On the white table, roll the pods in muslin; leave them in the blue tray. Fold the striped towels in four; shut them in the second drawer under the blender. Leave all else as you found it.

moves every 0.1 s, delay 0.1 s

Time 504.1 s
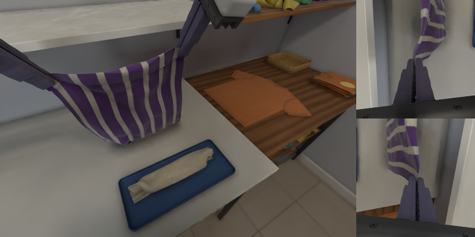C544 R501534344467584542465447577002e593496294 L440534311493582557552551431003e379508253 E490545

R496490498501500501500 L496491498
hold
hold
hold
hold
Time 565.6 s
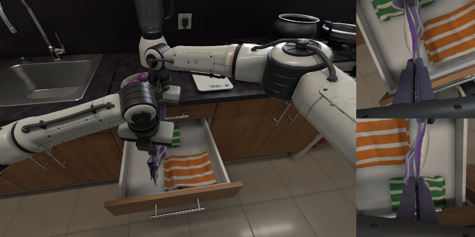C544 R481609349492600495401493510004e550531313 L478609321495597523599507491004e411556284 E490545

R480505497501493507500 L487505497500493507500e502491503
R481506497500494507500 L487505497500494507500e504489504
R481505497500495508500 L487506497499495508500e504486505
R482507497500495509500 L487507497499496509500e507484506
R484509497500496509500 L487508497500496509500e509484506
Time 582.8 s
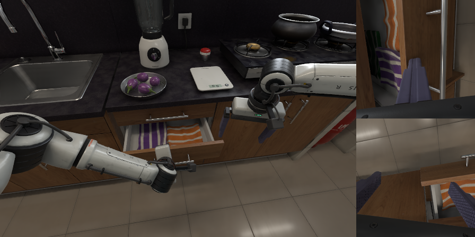C544 R556608336503599514402500519128e617527288 L488645345499569572520571433000e430553291 E490545

L497501524504499501500
L497501523505499501500
L497501523504500501500
L497501522504500500500
L497501521504499500500
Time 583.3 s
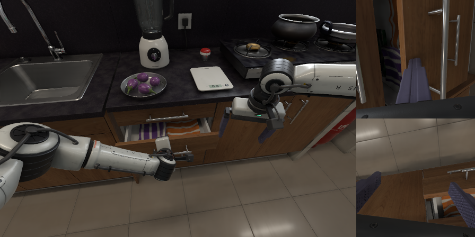C544 R556608336503599514402500519128e617527288 L487645358497563578520576439000e431558289 E490545

L497501520503499501500
L497501520503500501500
L498501518503500500500
L498501517503499500500
L498500516503499500500
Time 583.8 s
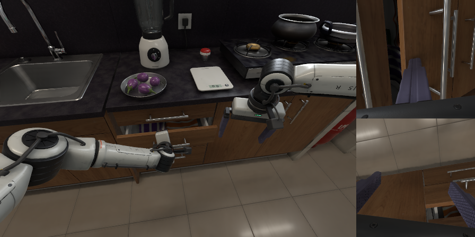C544 R556608336503599514402500519128e617527288 L485646369496558582520580444000e434561289 E490545

L498500515503500501500e503509497
L498500513e502509497
L498500512502500500500e503505498
L499500507
hold
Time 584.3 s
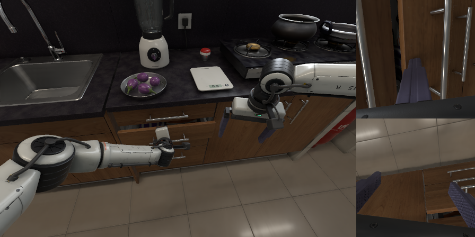C544 R556608336503599514402500519128e617527288 L484646376495554584520583448000e436565288 E490545

hold
L500500501
L500500502
L500500504
L499500506
L499500506
L499500505
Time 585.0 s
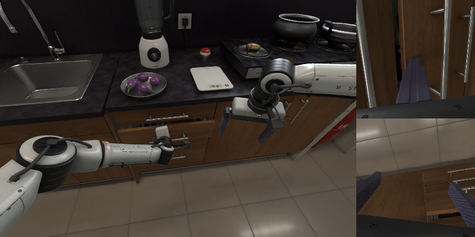C544 R556608336503599514402500519128e617527288 L484646377495554584520583448000e437565288 E490545

L500500505
L500500505
L500500505
L499500505
L499500505
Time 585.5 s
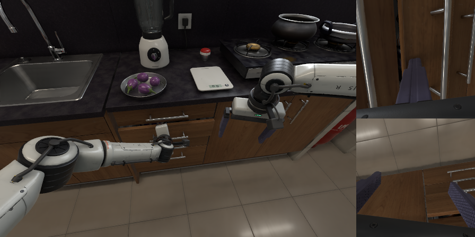C544 R556608336503599514402500519128e617527288 L484646380495554584520583448000e438565287 E490545

L499500505
L499500505
L499500506
L499500506
L500500504
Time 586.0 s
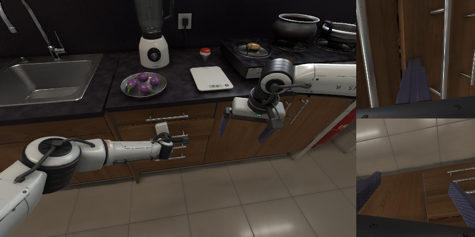C544 R556608336503599514402500519128e617527288 L483646382495554584520583448000e439565287 E490545

L500501503
L500501504
L500500504
L500500503
L499500504
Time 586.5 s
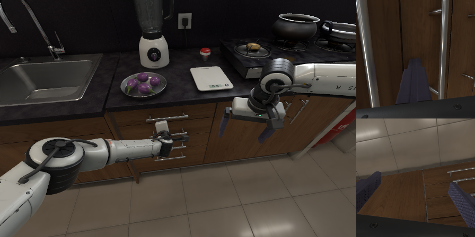C544 R556608336503599514402500519128e617527288 L483646384495554584520583448000e440566287 E490545

L499500504
L500500504
L500500504
L499500505
hold
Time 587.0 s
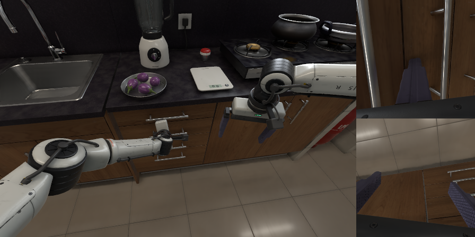C544 R556608336503599514402500519128e617527288 L483646386495554584520583448000e441567287 E490545

L500501500
hold
L500500501
hold
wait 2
L501494493
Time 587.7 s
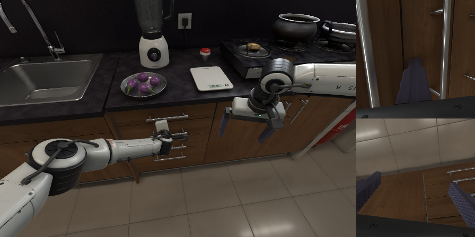C544 R556608336503599514402500519128e617527288 L483646386495554584520583448000e441567287 E490545

L502488484
L502486478
L502485477
L501485476
L500485475500500500510e486487503
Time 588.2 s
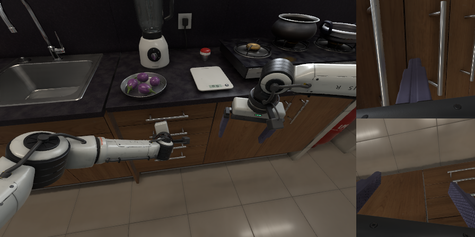C544 R556608336503599514402500519128e617527288 L484640377495554584520583448000e433562288 E490545

L500485475498500500508
L498485475496500500520
L494486475494500500500
L490487474491501499534
L486487474490501499500
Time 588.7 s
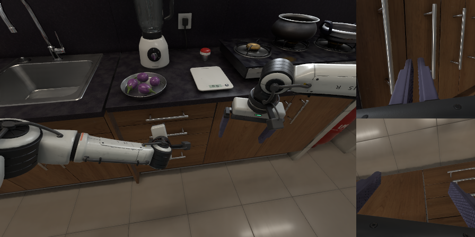C544 R556608336503599514402500519128e617527288 L483631363495558581520580444019e424554289 E490545

L483487474491501499515e475477496
L480488474490501499500
L477489475490501499514
L477489476490501499500
L478489476490501500514
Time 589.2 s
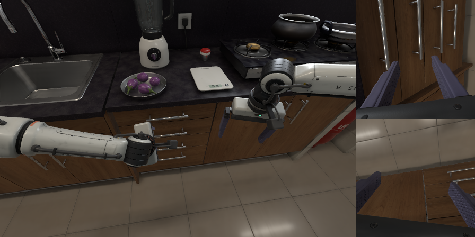C544 R556608336503599514402500519128e617527288 L473624348499572569520568430064e408542286 E490545

L478489477491501500500
L477489478492501499513
L477490479492500499500
L477491479492500500512e480482483
L478491480493501500500
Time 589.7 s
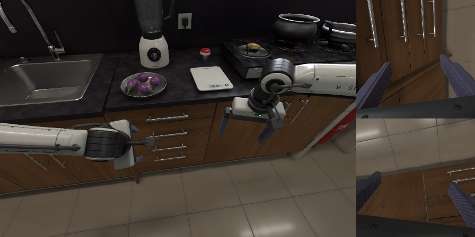C544 R556608336503599514402500519128e617527288 L460618335501582557520555419091e393533277 E490545

L477492482493501499510
L477493484493500499500
L479493485494500500508
L481494486494501500500
L482495488495501500507
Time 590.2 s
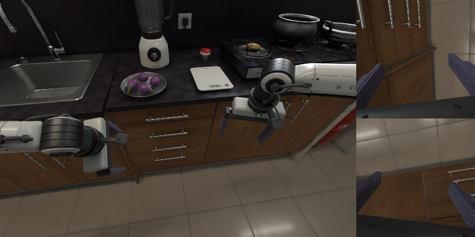C544 R556608336503599514402500519128e617527288 L448613325503589546519545412121e382526265 E490545

L483495490496500500500
L485496491496500500500
L492498495
L498500499
hold
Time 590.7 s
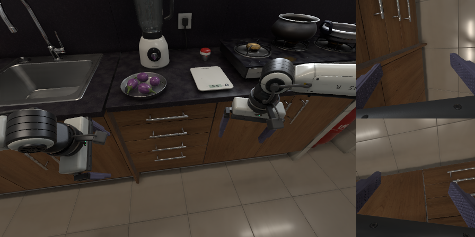C544 R556608336503599514402500519128e617527288 L440611320504592539518538409128e376524257 E490545

hold
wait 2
L499500500
L499500499
hold
hold
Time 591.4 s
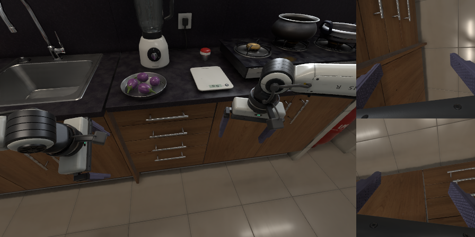C544 R556608336503599514402500519128e617527288 L439611320503592539518538409128e376524257 E490545

hold
hold
hold
hold
hold
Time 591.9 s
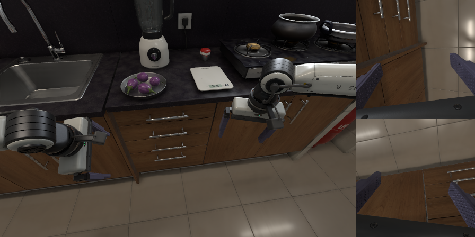C544 R556608336503599514402500519128e617527288 L439611320503592539518538409128e376524257 E490545

hold
hold
hold
hold
hold
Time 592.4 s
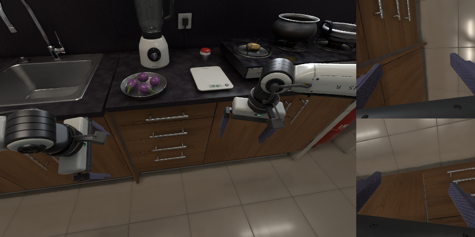C544 R556608336503599514402500519128e617527288 L439611320503592539518538409128e376524257 E490545

done
